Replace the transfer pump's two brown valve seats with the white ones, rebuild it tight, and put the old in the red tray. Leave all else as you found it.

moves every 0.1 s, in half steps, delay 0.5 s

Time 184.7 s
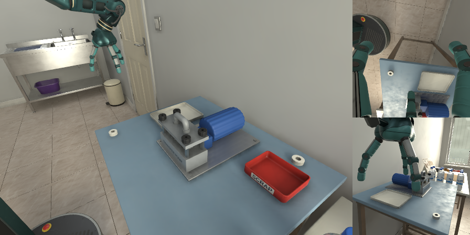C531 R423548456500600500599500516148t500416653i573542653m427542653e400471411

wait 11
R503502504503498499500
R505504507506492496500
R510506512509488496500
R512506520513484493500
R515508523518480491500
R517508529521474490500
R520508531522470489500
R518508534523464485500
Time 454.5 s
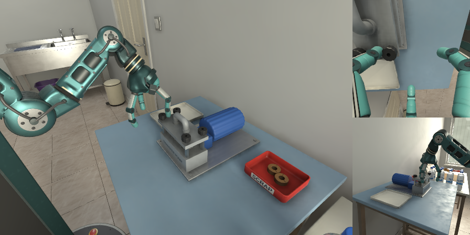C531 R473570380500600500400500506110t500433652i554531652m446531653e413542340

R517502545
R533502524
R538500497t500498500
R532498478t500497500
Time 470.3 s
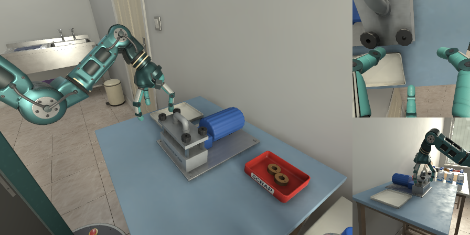C531 R476570390500600500400500507107t500438653i554531652m446531653e417538348

R524500474t500495500
R515500467t500495499
R505500469t500496499
R497500483t500501500
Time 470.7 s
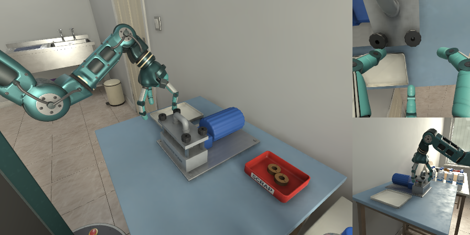C531 R481570392500600500400500507105t500441653i554531652m446531653e420537349

hold
Rt500504500
Rt500505500
R497500496t500506500
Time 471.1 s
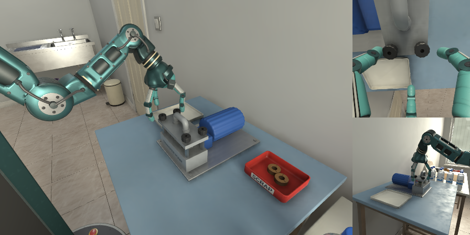C531 R485570388500600500400500506110t500434652i554531652m446531653e422537348

R493500492t500506501
R490500488t500507501
R490500488
R487500491t500509501
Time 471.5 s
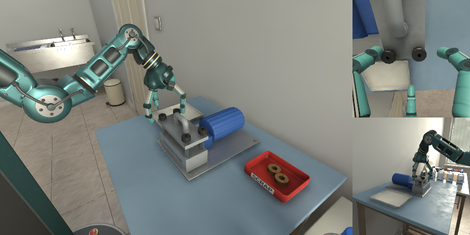C531 R485570387500600500400500507110t500433652i554531652m446531653e422537347

R485500494
R484500496t500510501
R483500498
R481500502t500511500
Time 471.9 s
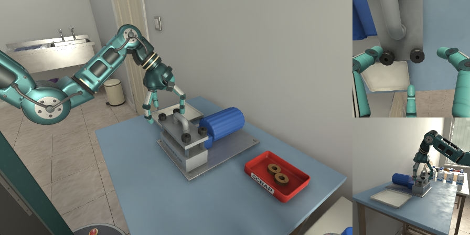C531 R485570385500600500400500507110t500434652i554531652m446531653e421538346

R481500506
R485500508t500509500
R488500510t500505500
R490500511t500501500
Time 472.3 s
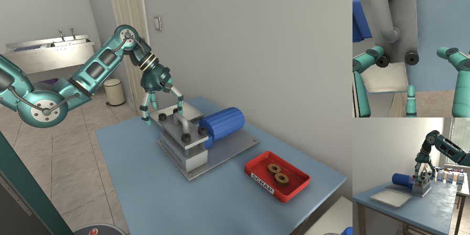C531 R483570383500600500400500508109t500435652i554531652m446531653e420539345

R490500511t500497500
R492498507t500494500
R494498508t500494500
R495500509t500494500
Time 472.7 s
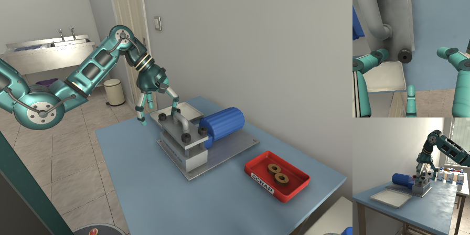C531 R480570383500600500400500508103t500445652i554531652m446531653e418539344

R496500512t500494500
R498500513
R503500513t500495500
R505500512
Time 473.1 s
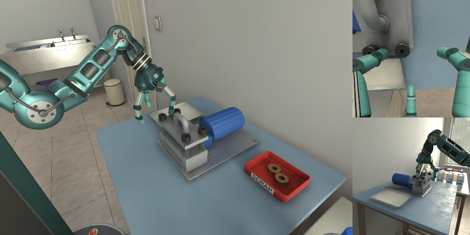C531 R478570385500600500400500507104t500443653i554531652m446531653e417540345

R508500511t500495499
R509500509t500495499
R511500510t500494499
R512500508t500493499
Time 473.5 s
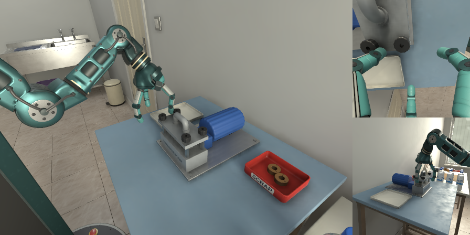C531 R477570388500600500400500507106t500439653i554531652m446531653e417539346

R515500506t500492499
R516500504
R513500500t500492499
hold
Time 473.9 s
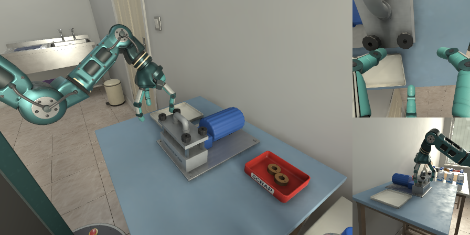C531 R478570390500600500400500507106t500440653i554531652m446531653e418538348

Rt500494500
hold
Rt500496500
Rt500497500
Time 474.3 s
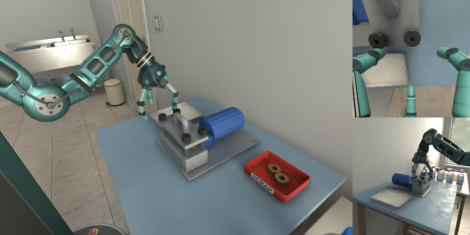C531 R480570392500600500400500507108t500438652i554531652m446531653e420537349

R501500498t500498500
R500500504t500499500
R498498508
R497496510t500501500
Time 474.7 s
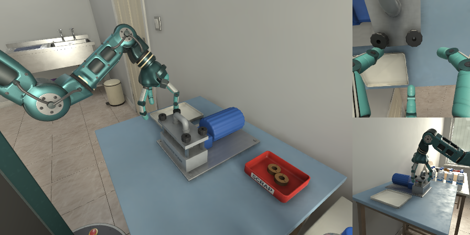C531 R480570392500600500400500507109t500435652i554531652m446531653e420537349

R499488506500502500500t500503500
R503472499500504500500
R514464487500514500500t500503500
R527470473500526500500
R533482465500534500500t500501500
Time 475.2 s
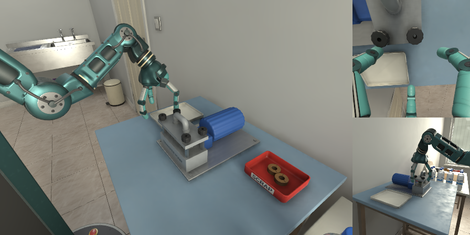C531 R480570393500600500400500507110t500434652i554531652m446531653e420537350

R537492463499536502500
R539498464499536502500
R539500464500536500500
R537500463498536499500
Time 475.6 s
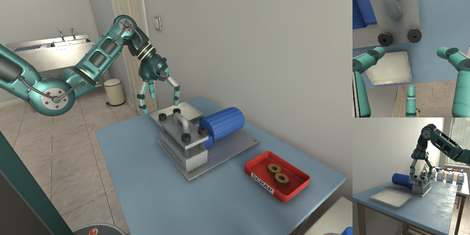C531 R482564392500600500401500515108t500437652i554531652m446531653e422535352

R537500463498536499500
R536506465500536500500
R536516465500536500500
R528526472500528500500
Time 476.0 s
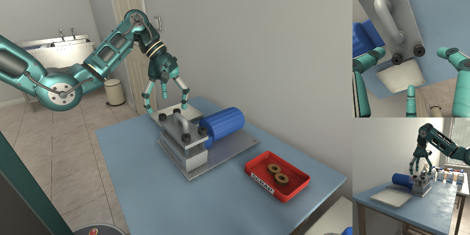C531 R490563384499600500409499541108t500438652i554531652m446531653e428532352

R514534485500514500500
R510530494
R511514497499502497500
R513502497
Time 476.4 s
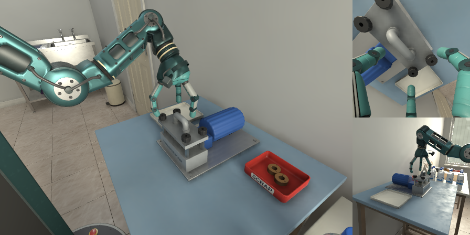C531 R498564376499600500424499565108t500438652i554531652m446531653e434529351

R507500499500500500500
hold
hold
hold
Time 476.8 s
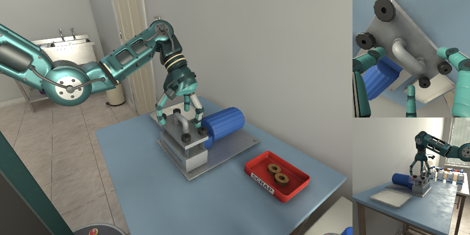C531 R502570373499600500431499572108t500438652i554531652m446531653e437528350

R516500490
R532500481
R529498470
R516500459t500495500
R496500455t500494500
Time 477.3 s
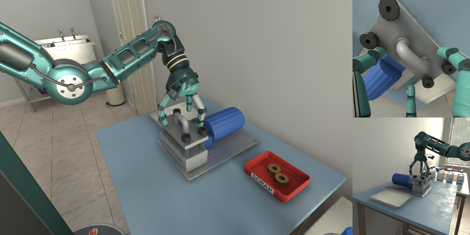C531 R503570372500600500431500572108t500438652i554531652m446531653e438527350

R472500459t500493500
R457500478
R455500504t500502500
R468500527t500503500
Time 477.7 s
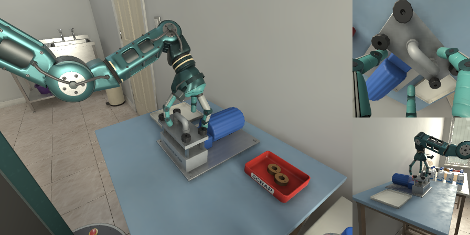C531 R508570370500600500430500572104t500442653i554531652m446531653e440526349

R486500540t500505500
R507500544t500507500
R528500541t500507500
R545500525
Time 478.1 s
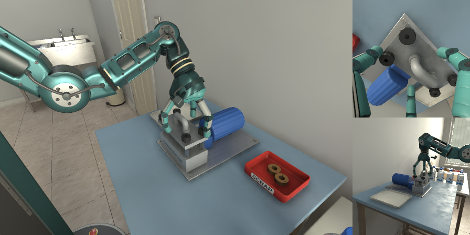C531 R505570362500600500431500572111t500433652i554531652m446531653e437530345

R545502496
R532500473t500498501
R511498461t500496501
R490498459t500495500
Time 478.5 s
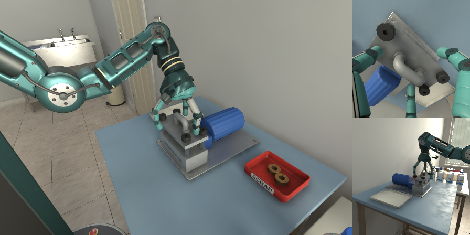C531 R500570367499600499433500574108t500437652i554531652m446531653e435530347

R470500462t500495500
R458500481
R456500507t500503500
R468500528t500504500
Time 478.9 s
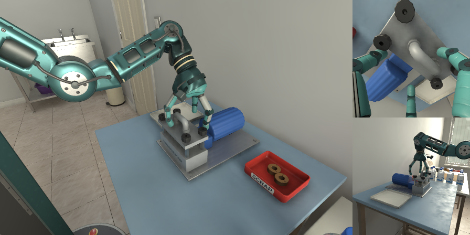C531 R509570370499600500431500572104t500443652i554531652m446531653e441526349

R484502541t500507500
R507500544t500508501
R528498541t500507501
R544500525t500502500
